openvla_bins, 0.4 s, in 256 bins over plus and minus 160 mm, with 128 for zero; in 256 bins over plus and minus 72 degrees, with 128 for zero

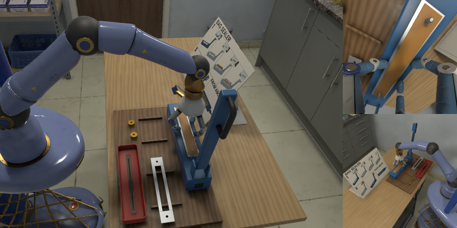R 61 52 1026, -6 75 65, 99 -6 16, 56, tips 0 -36 137, 31 18 137, -30 18 137. Base. Camera 818, 7 -73 -68

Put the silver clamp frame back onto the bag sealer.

129 112 112 128 128 128 100 128 129 127 128 128 128 128 128 128 128 128 128
